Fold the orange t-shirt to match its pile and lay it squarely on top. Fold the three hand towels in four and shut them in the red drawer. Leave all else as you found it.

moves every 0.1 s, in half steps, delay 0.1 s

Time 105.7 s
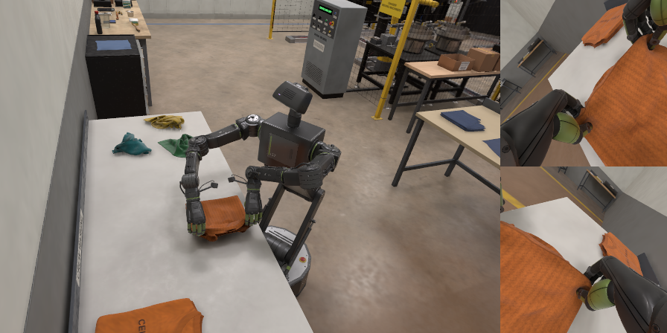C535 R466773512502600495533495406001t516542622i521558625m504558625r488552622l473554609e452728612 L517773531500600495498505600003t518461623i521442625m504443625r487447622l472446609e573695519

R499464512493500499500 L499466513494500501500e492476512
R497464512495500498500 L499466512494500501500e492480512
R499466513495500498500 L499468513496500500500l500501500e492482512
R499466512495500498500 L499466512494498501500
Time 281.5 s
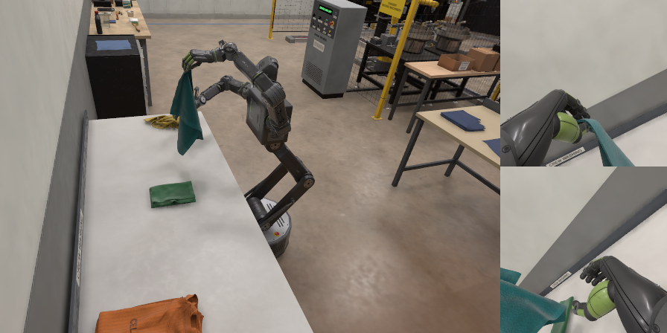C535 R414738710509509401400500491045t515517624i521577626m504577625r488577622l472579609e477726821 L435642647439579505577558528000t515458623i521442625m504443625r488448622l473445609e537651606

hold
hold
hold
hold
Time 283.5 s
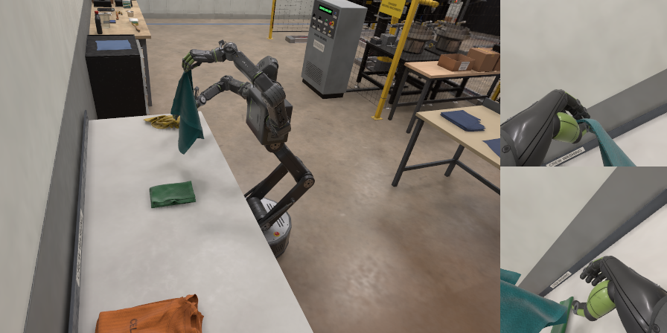C535 R414738710509509401400500491045t515517624i521577626m504577625r488577622l472579609e477726821 L435642647439579505577558528000t515458623i521442625m504443625r488448622l473445609e537651606

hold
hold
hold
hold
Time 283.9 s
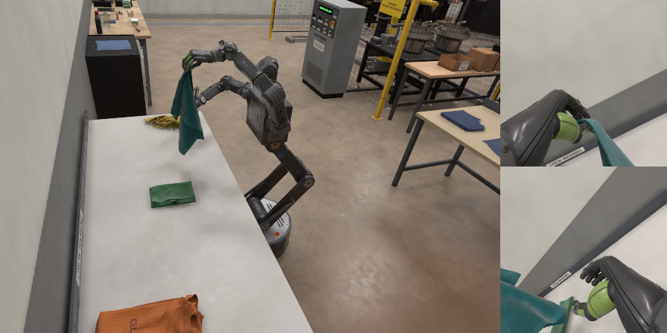C535 R414738710509509401400500491045t515517624i521577626m504577625r488577622l472579609e477726821 L435642647439579505577558528000t515458623i521442625m504443625r488448622l473445609e537651606

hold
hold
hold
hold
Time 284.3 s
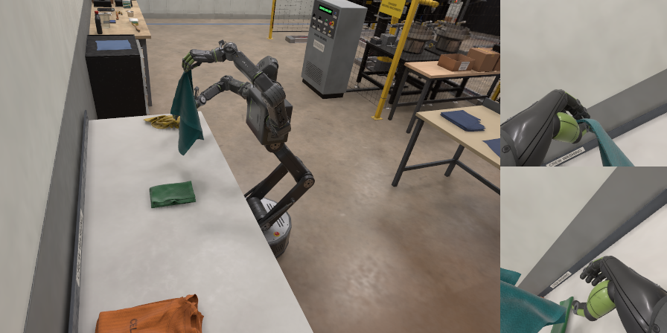C535 R414738710509509401400500491045t515517624i521577626m504577625r488577622l472579609e477726821 L435642647439579505577558528000t515458623i521442625m504443625r488448622l473445609e537651606

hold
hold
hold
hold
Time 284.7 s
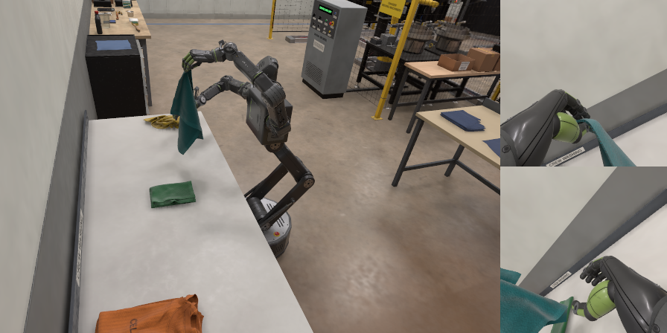C535 R414738710509509401400500491045t515517624i521577626m504577625r488577622l472579609e477726821 L435642647439579505577558528000t515458623i521442625m504443625r488448622l473445609e537651606

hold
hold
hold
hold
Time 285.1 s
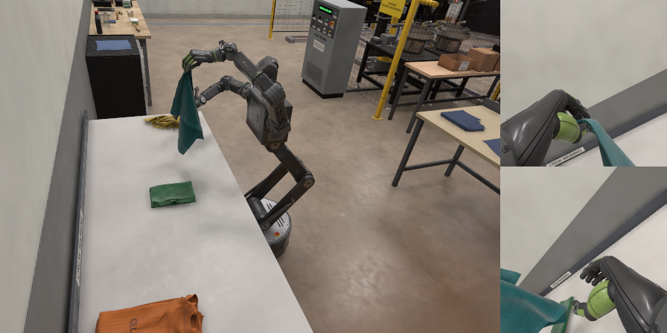C535 R414738710509509401400500491045t515517624i521577626m504577625r488577622l472579609e477726821 L435642647439579505577558528000t515458623i521442625m504443625r488448622l473445609e537651606

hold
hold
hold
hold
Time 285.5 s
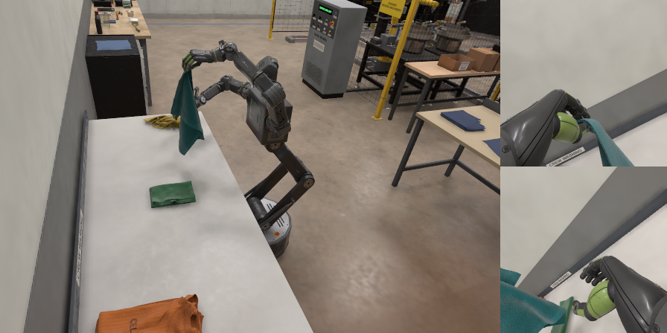C535 R414738710509509401400500491045t515517624i521577626m504577625r488577622l472579609e477726821 L435642647439579505577558528000t515458623i521442625m504443625r488448622l473445609e537651606

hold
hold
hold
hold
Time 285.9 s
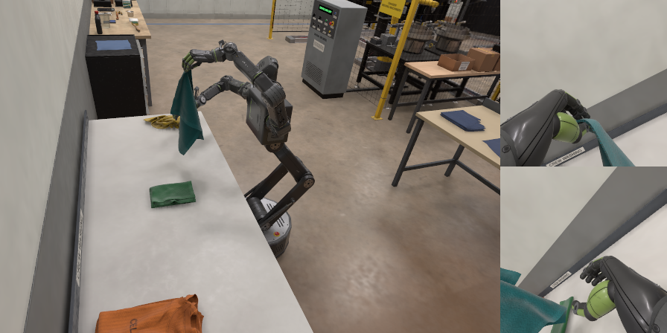C535 R414738710509509401400500491045t515517624i521577626m504577625r488577622l472579609e477726821 L435642647439579505577558528000t515458623i521442625m504443625r488448622l473445609e537651606

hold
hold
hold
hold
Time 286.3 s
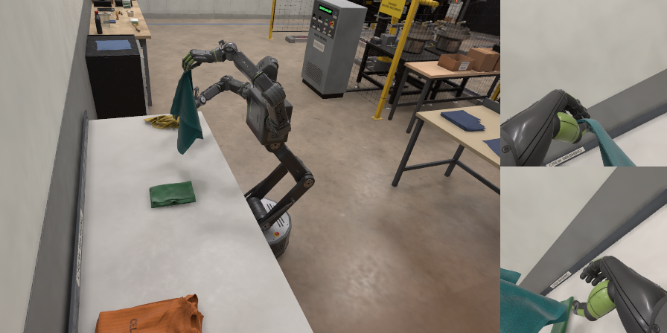C535 R414738710509509401400500491045t515517624i521577626m504577625r488577622l472579609e477726821 L435642647439579505577558528000t515458623i521442625m504443625r488448622l473445609e537651606

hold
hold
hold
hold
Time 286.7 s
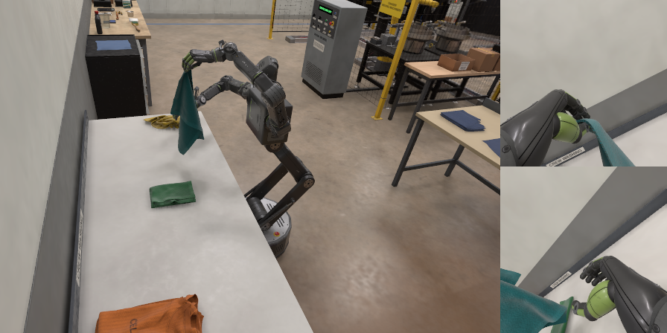C535 R414738710509509401400500491045t515517624i521577626m504577625r488577622l472579609e477726821 L435642647439579505577558528000t515458623i521442625m504443625r488448622l473445609e537651606

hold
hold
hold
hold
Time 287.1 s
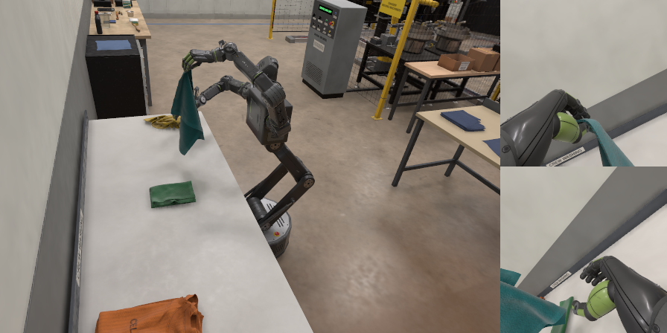C535 R414738710509509401400500491045t515517624i521577626m504577625r488577622l472579609e477726821 L435642647439579505577558528000t515458623i521442625m504443625r488448622l473445609e537651606

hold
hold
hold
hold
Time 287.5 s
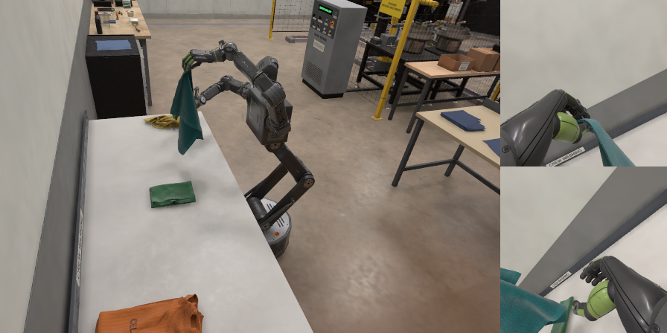C535 R414738710509509401400500491045t515517624i521577626m504577625r488577622l472579609e477726821 L435642647439579505577558528000t515458623i521442625m504443625r488448622l473445609e537651606

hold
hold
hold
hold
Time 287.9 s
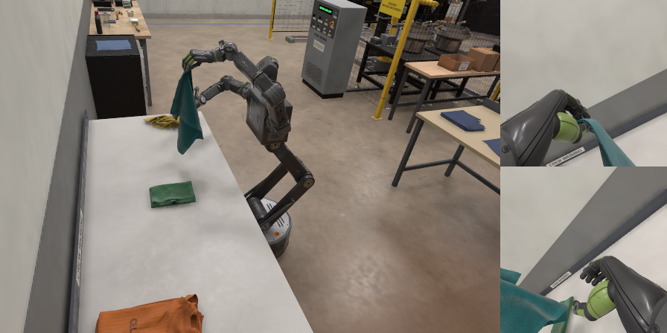C535 R414738710509509401400500491045t515517624i521577626m504577625r488577622l472579609e477726821 L435642647439579505577558528000t515458623i521442625m504443625r488448622l473445609e537651606

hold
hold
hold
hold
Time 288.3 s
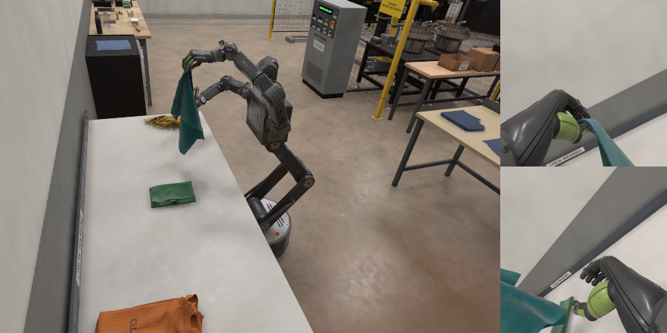C535 R414738710509509401400500491045t515517624i521577626m504577625r488577622l472579609e477726821 L435642647439579505577558528000t515458623i521442625m504443625r488448622l473445609e537651606

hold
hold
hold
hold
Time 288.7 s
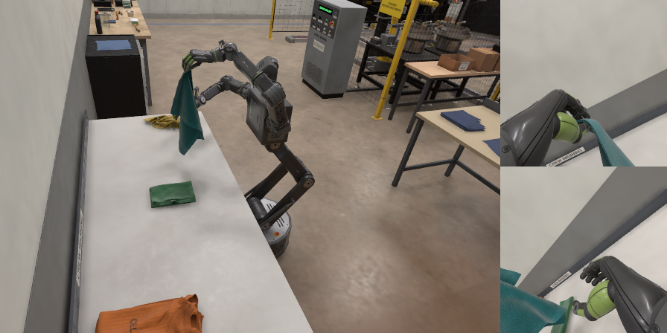C535 R414738710509509401400500491045t515517624i521577626m504577625r488577622l472579609e477726821 L435642647439579505577558528000t515458623i521442625m504443625r488448622l473445609e537651606

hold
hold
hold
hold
